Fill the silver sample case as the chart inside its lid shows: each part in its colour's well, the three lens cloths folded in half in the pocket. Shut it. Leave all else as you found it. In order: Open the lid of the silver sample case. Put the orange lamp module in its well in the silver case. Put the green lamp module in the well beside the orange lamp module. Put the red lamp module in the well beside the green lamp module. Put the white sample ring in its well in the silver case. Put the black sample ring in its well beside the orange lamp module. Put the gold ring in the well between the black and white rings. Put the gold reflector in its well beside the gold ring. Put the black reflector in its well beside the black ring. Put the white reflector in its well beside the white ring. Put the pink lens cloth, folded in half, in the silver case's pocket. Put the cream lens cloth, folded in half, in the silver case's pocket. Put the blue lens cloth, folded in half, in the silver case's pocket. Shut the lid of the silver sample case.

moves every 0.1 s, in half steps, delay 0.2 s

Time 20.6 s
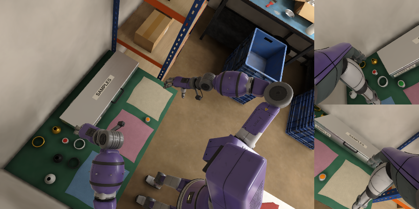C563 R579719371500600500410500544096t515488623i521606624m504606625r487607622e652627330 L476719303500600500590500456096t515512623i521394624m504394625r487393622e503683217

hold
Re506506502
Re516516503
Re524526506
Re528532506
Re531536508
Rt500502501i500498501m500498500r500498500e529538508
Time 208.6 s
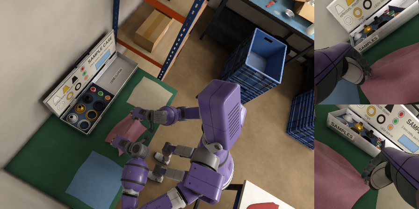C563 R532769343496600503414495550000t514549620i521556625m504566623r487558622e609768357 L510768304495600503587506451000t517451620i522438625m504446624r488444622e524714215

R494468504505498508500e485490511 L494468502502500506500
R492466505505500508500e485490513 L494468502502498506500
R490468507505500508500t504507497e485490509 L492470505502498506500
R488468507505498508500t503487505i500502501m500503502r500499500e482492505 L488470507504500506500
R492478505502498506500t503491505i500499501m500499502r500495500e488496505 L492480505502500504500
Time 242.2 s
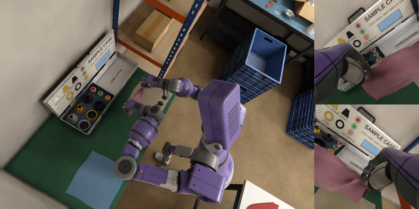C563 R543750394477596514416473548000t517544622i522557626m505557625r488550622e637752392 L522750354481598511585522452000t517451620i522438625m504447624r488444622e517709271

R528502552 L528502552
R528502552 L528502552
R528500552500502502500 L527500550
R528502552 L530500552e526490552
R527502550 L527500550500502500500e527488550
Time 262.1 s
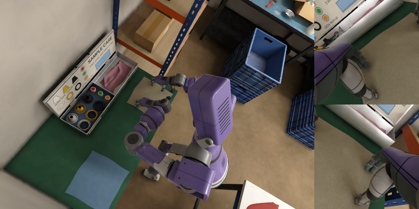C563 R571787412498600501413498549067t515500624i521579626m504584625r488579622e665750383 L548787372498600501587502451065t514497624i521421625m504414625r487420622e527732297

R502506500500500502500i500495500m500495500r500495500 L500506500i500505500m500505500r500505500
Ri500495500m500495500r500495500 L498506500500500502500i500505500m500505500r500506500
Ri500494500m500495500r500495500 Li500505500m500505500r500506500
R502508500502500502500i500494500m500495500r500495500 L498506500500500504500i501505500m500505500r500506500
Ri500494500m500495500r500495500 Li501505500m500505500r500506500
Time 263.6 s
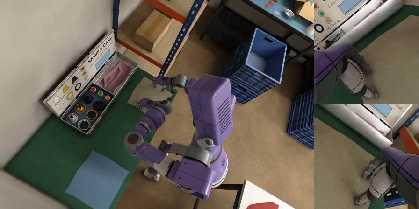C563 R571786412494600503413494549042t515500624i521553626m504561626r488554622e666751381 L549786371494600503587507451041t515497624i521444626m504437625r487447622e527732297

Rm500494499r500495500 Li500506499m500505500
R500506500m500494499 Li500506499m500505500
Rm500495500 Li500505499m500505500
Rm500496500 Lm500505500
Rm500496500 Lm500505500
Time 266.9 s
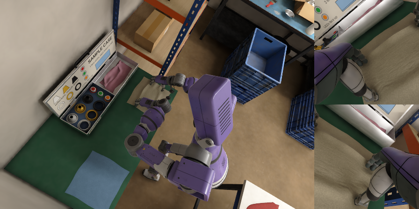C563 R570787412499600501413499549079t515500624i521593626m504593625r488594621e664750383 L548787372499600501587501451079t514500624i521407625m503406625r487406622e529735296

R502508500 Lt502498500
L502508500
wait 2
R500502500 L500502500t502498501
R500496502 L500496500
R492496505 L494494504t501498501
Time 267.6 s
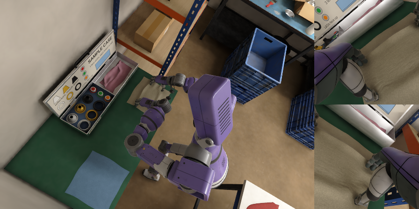C563 R571787412499600501413499549078t515500624i521593626m504594625r488594621e664750383 L548787371499600501587502451079t515500624i521407625m504406625r487406622e528735296

R484496507 L490496505t499500500
R486498507500500498500
hold
Lt500501500
Lt500501500
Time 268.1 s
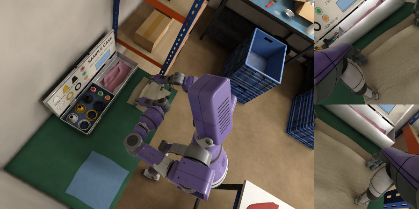C563 R568786414500600501413500549078t515501624i521593626m504594625r488594621e662750385 L547786372499600501587501451077t515499625i521407625m504406626r487406622e528734296

R500502500 L500502500
R500506500 L500506500
R500512500 L500512500
R502516500 L500514500
L500516500
L500514500
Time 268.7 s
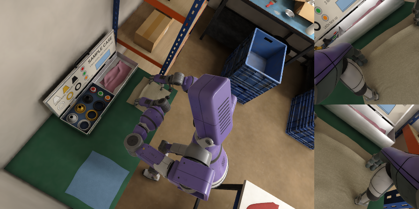C563 R568787414499600501413499549078t515500624i521593626m504593625r488594621e662750385 L547787372499600501587502451079t515500625i521407625m504406625r487406622e528734296

R500510500498500500500 L500512500
L500510500t501499500
L500508500
Lt501498500
R502508500t501500500
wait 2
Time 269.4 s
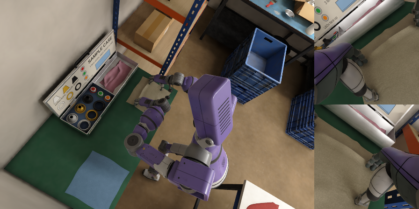C563 R568787414499600501413499549078t515500624i521593626m504593625r488594621e662750385 L547787372499600501587502451079t514501624i521407625m504407625r487406622e528734296

Rt501503500i500498500m500497500r500497500 Lt501495500i500503500m500503500r500503500
Rt500506500i500496500m500495500r500495500 Lt501494500i500505500m500505500r500505500
Ri500496500r500495500 L500506500i500505500r500505500
Rt500507501i500496500r500495500 Lt501492500i500505500m500505500r500505500
Rt500504501i500496500m500499501r500495500 Li500505500r500505500
Rt500503501i500496500r500495500 L500508498t500492500i500505500m500505500r500505500
Rt500501500i500495500m500499500r500495500 Lt500493501i500505500m500505500r500505500
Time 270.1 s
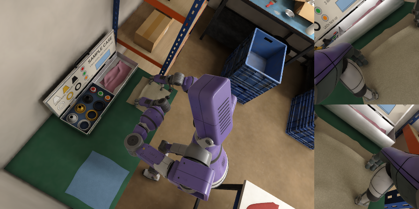C563 R568787414499600501413499549075t515501624i521588626m504593625r488588621e662750385 L547787372499600501587501451072t515498624i521413625m504408625r487412621e528734296

Ri500495500r500495500 Lt500497501i500505500r500505500
Rt501500500i500495500r500495500 L498508500i500505500r500505500
Rr500495500 Lt500498500i500505500m500505500r500505500
Rt500501500i500495500r500495500 Lt500499500i500505500m500505500r500505500
Rr500495500 L500508498r500505500
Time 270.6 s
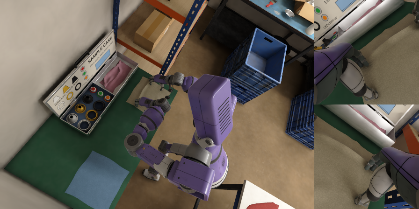C563 R568787414499600501413499549073t515500624i521584626m504592625r488579621e662750385 L547787372499600501587501451067t515497624i521419625m504411625r487421622e528734296

Rr500495500 Li500505500m500505500r500505500
R502510500m500501500r500495500 Lm500505500r500505500
Rr500495500 Li500505500m500505500r500505500
R502508500i500495500r500495500 Li500505500m500505500r500505500
Rt501511501m500497501r500511500 Li500505500m500505500r500505500
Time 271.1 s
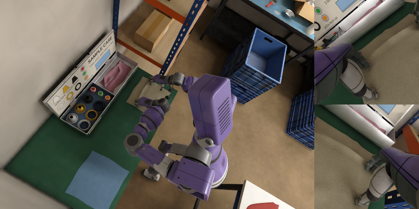C563 R568787414499600501413498549073t515500624i521583626m504592625r488571621e662750385 L547787372499600501587502451065t515498624i521421626m504415625r487429622e528734296

Rt502529499i499486498m500492500 Lm500505500r500505500
Rt503546493i499476496m500487499 Li500506499m500505500r500505500
Rt504550489i499476495m500483498r500501500 Li500501499m500505500r500505500
R498508502t504546485i500480494m500483497r500494500 Lm500505500r500505500
Rt503526488i500482494m501481497r500488500 Li500498500r500505500
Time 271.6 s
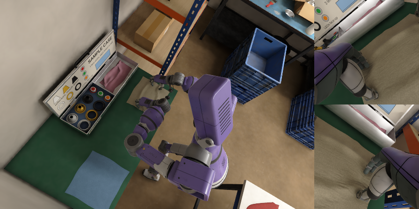C563 R569787413500600500413500549036t515523624i520565623m504583625r488582621e662750385 L547787372499600501587502451060t515497624i521424625m504419625r487436622e528734296

Rt501513494i500484495m501483497r500484500 Lm500505500r500505500
R502504500i499483494m500487498r500487500 L502506498t501489501i500503500m500502500r500490500
Rt498482509i500507504m499505504r500499500 Lt502471498i500513498m501507499r500486500
R500500500t498485508i500503503m499503504r500498500 L500500500500500500500t503455492i500522495m501512497
Rt499488507m500501504r500495500 Lt504451487i500523494m501515497r500496500
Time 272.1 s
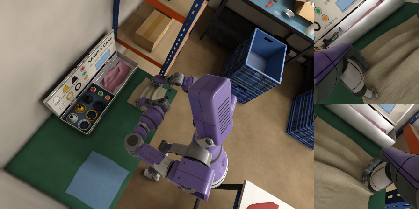C563 R568787413499600501413499549000t516548618i520556623m504562622r488565622e662750385 L547787372499600501587501451055t515494625i521427625m504422625r487433622e528734296

Rt499499502i501500501m500498501r500495500 Lt504463485i499521493m500517496r500506500
Ri500498501m500496501r500495500 L498502500t502481491i499516495m500516497r500512500
Rt500503500i500496500m500495500r500495500 Lt502487494i499516495m500512498r500513500
Rt500504500i500495500r500495500 Lt502486493i500519493m500508499r500511500
R502504502i500495500m500499500r500494500 L500498502t503483491i500520492m500506499r500508500
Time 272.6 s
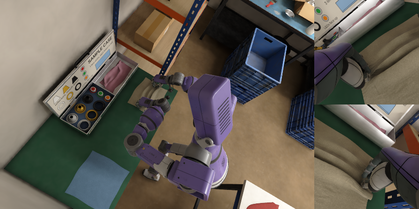C563 R568787413499600501413499549007t515537624i521557626m504563626r488560622e662750385 L547787372499600501587502451000t516452616i520445622m504445620r487436622e528734296

R502498500t500505500i500495500r500494500 L500490502t499513508i502495503m500495505r500503500
R500490502t499505500i500495499r500494500 L500484500t500510507i503498502m500497504r500506500
R500482502t500505500i500494499r500494500 L500482500t500508506i502500502m500499504r500506500
R500480500t500506500r500495500 L500482500t500498502i501503501m500503501r500506500
R500480498t501509498m500497499r500499500 L500482500i500505500m500504500r500505499
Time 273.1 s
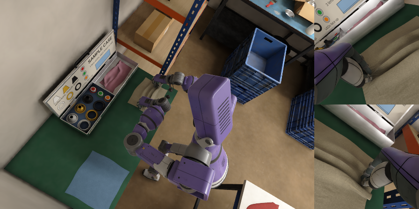C563 R568785414499600500413499549000t515541625i521551626m504561626r488550622e662750386 L547784372499600501587502451003t515462624i521444625m504445625r487449622e527733296

R500482500t503524489i498486494m500492497r500500499 L500482500t500494500i500506499m500505500
R500482500t502517493i499492497m500492498r500503500 L500482500t501487495i499508497m500504498r500497500
R500484500t502512495i499493497m500495499 L500484500t503471486i498517493m500508496
Rt509540474i497476486m501489495r500502500 Lt502478490i498513495m500506497
Rt507530484i498483491m501493497 Lt502484493i498511496m500504498
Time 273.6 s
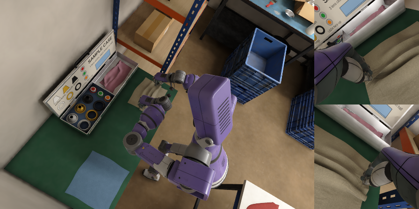C563 R568780414499600500413499549000t512545624i521549625m504555624r488550622e662748387 L547779372499600501587502451000t515457624i521448625m504450625r487451622e526731297

Rt506521489i499489494m501496498 Lt501496498i499505498m501501499
Rt505515492i500493497m500495498 Lt501501500i501502499m501500500
Rt503506496i500497499m500497499 Lt501499499
Rt500495501i498504502m499500500
R504500498t500494502i499504502 L504500498
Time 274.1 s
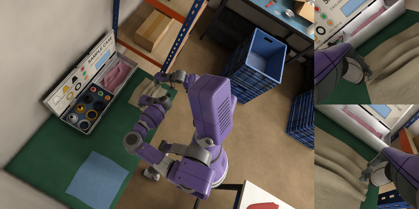C563 R568779414499600500413499549000t513552620i524545624m504556625r488551621e662748388 L547779372499600501587502451000t514457624i521448626m504450625r487449622e526730297

R510500495 L512500495
R517500489t501497501 L519502491
R525500484500500498500 L529502486
R533500482498500496500 L535502484500500498500
R535500480t501497501i501502501 L539502481498500498500e512516503
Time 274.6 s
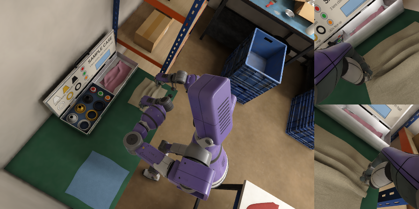C563 R572779412500600500413500549000t512549621i522547625m503557625r488551621e665748385 L551779371499600501587502451000t514457624i522448626m504450625r487449622e527731297

R537504478498500498500 L541504481i500503499
R535508480 L539508481
R527516484500500496500t500497500i501503501 L529518484
R517528491 L519528491
R510530495 L510530495
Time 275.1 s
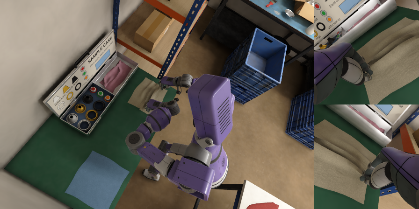C563 R580780407501600499413502549000t512549621i523547625m503557625r488551621e672747380 L560780366500600500587501451000t514457624i522448626m504450625r487449622e530734298

R504524498t500497501i501503501 L504524498
R502514498m501499500 L502514498500500498500
Rt502508499i500494498m501497499r500496500
Rt504524491i498484493m501492497
Rt507537479i495477487m501488494
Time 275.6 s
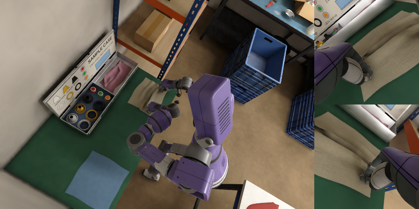C563 R582786406503600499413503549000t512549621i524548625m504556625r487550622e674747376 L562786365500600500587500451000t514457624i522448626m504450625r487449622e531737298

Rt507535478i497478487
Ri501478487
R500504500t510532479 L498502500
Ri499482489m502485492 L498504500
L500506500
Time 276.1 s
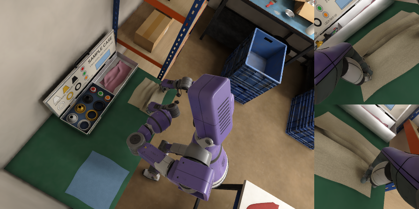C563 R582786406503600499413503549000t510555620i520542622m503559626r488547621e674747376 L562786365500600500587500451000t514457624i522448626m504450625r487449622e531737298

R500504500t510532480i498481489 L500506500
Rt510532480 L500506500t501490497i499506498m500503499r500504500
R500504500498500500500 Lt503474488i498515493m500507496
Rt510532479i497479487 L502506500498500500500t506461476i497523487m501511493
Lt507461475i495524487m501511493
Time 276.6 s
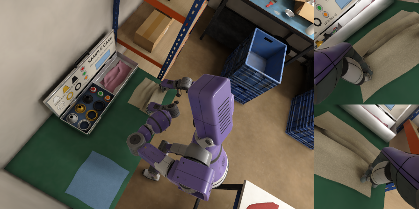C563 R582786406503600499413503549000t511555621i521544623m504559626r488547621e674747375 L561787365500600501587500451000t515455623i523450625m504451625r487451622e531737298

Lt506471480i495518490
Ri497480488 Lt507479486m502506498
R504504498 L502502500i497517490m501506497
R510504493 L504504498t506479485
R513506491 L508504495m501505497
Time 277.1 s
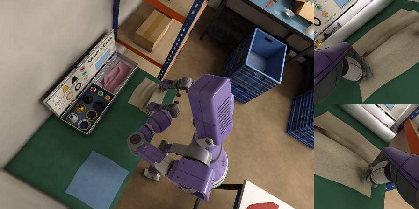C563 R582786406502600499413502549000t511555621i521543623m504559626r488547621e674747375 L562787365500600500587500451000t514440617i521455623m504456621r487453622e532737298

R517506491 L510504493
R519504491 L512504493i497518490
R519506491 L512504493
R517506491 L514504495
R517506489 L514506495
